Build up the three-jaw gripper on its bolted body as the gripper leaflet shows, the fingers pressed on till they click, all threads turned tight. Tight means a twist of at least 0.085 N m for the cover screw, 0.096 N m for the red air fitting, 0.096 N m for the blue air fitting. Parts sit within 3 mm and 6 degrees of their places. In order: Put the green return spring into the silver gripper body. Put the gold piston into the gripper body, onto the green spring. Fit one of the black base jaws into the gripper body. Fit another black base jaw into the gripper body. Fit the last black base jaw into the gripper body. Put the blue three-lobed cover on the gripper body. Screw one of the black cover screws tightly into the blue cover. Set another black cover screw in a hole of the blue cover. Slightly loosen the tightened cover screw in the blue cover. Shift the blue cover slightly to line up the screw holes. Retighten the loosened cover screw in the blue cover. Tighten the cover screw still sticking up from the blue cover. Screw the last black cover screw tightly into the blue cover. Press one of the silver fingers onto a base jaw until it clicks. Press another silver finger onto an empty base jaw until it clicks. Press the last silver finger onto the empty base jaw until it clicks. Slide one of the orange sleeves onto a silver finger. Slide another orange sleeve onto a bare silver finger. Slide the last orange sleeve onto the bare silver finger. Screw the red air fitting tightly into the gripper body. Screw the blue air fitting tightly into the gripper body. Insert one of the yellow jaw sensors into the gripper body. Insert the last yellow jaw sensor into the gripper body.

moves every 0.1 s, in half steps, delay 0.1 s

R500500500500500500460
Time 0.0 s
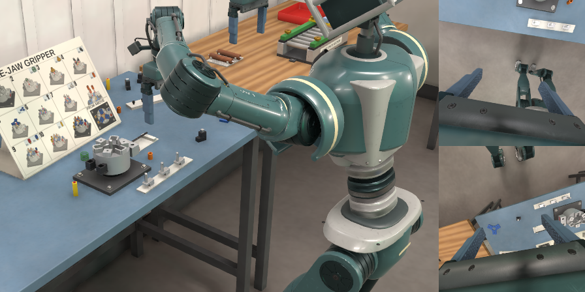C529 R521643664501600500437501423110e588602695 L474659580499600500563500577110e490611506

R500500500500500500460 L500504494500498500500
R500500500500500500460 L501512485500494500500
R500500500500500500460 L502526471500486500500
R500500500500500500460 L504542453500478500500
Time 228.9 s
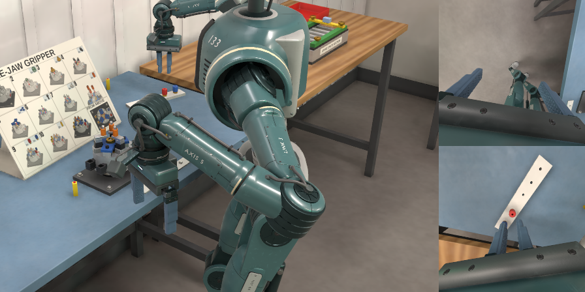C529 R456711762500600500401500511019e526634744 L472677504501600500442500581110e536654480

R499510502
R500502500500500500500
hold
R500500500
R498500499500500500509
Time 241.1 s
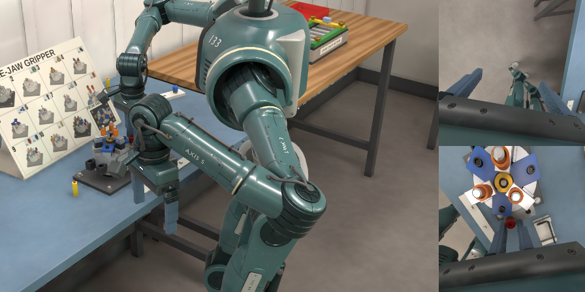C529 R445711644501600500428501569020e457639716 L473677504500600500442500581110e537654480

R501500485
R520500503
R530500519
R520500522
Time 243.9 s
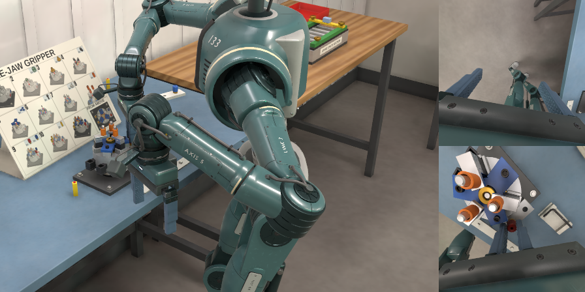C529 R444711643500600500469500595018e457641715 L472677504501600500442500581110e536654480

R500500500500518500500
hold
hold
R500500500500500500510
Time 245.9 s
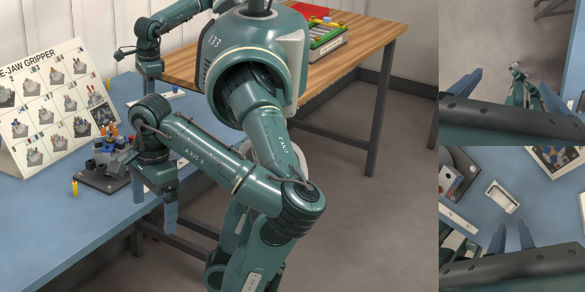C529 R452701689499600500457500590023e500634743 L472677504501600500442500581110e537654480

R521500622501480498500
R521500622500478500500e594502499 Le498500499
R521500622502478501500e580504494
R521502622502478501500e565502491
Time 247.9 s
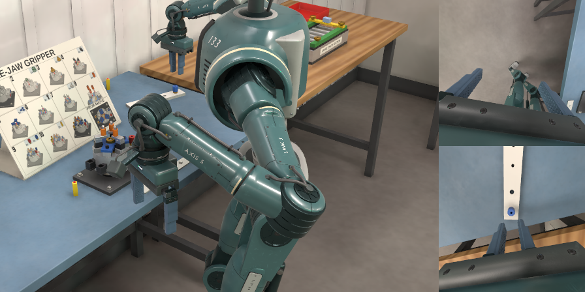C529 R465714770500600500420500560028e531633743 L472677504501600500442500581110e536654480

R494546492
R493560491
R496554494
R496534499
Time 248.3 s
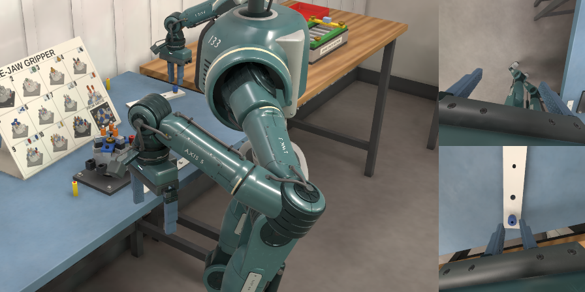C529 R464724768501600500420501560028e527633744 L472677504501600500442500581110e536654480

R500516500
hold
hold
hold
R500498500499500502485
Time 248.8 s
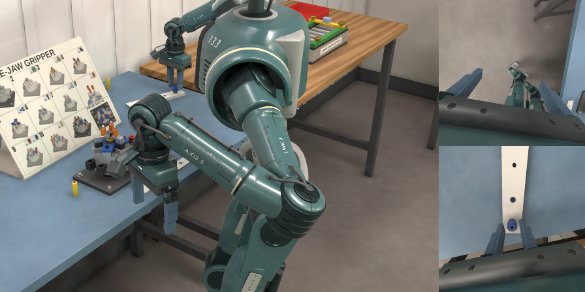C529 R464727768500600500420500560028e524633744 L472677504501600500442500581110e536654480

hold
R500500500
hold
hold
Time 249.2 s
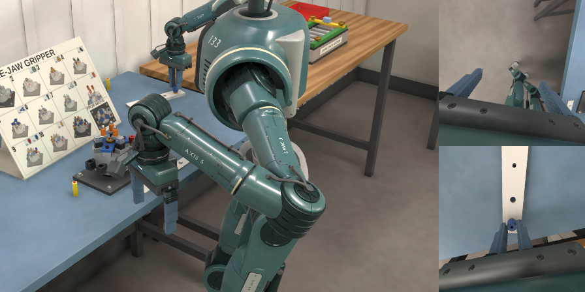C529 R464727768499600500420500560018e525633744 L472677504501600500442500581110e536654480

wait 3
R500490500
R500476500
R501454498
R498434493e532502494
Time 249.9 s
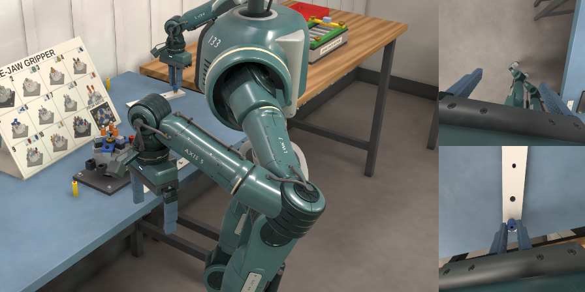C529 R464725769500600500420500560018e526633744 L472677504501600500442500581110e536654480

R491426465500496500500e534504495
R483428433501492498500e527498497
R477436407501488498500e516498497
R475450394500486500500e504500499
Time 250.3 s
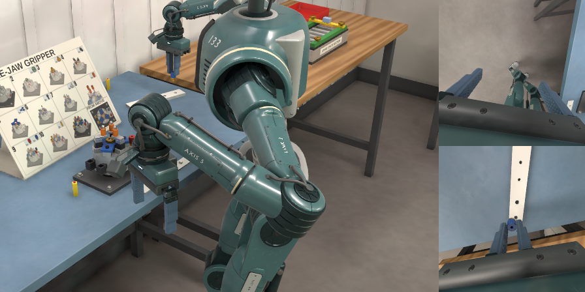C529 R462710761499600500418499557018e533633743 L472677504501600500442500581110e536654480

R473462387498484499500e490498503
R472470385498484499500e475500504
R470480379498484499500e461502508
R470490379498484499500
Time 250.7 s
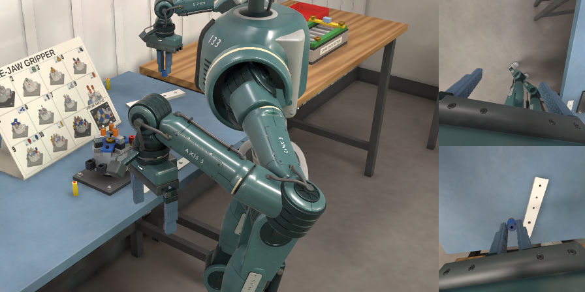C529 R457700737500600501412499547018e532633743 L472677504501600500442500581110e536653480

R470496378498482499500
R470500378500482500500
R472500380500484500500
R472500380498484499500
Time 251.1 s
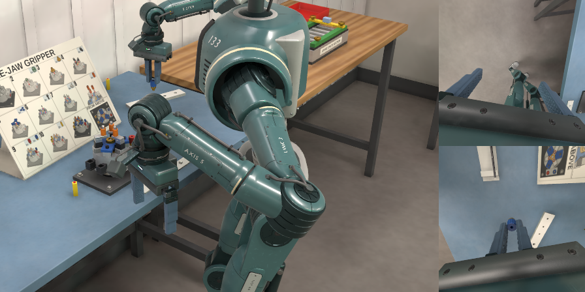C529 R450699707500600501406500534018e512633744 L472677504501600500442500581110e536654480

R470500379498484499500
R470500379498484499500e381498471
R472502380499484502500e380494461
R472504380499484502500
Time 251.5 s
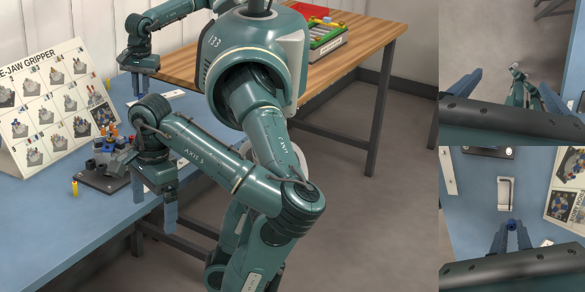C529 R444699684501600500403501524018e493633741 L472677504501600500442500581110e537653480

R472508385498484499500
R473512389498484499500
R477518407499486502500
R483520426499490502500
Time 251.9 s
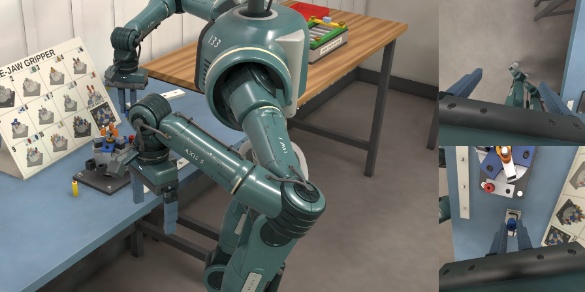C529 R438701659500600500401500512018e468634727 L472677504501600500442500581110e536653480

R490520456498494499500
R496520482
R499514496
hold
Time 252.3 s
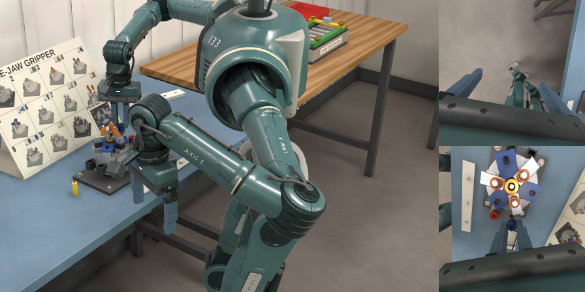C529 R436705648500600500400500507018e459637719 L472677504501600500442500581110e536653480

hold
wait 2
R500502500
R500504500
R500508500
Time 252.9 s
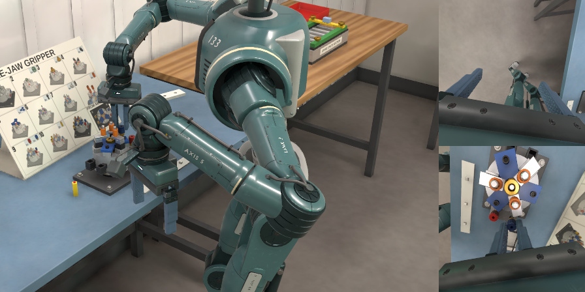C529 R436706648500600500400500507018e459638719 L472677504501600500442500581110e536653480

R499510502
R501512503
R502512501
R500510500e498496499
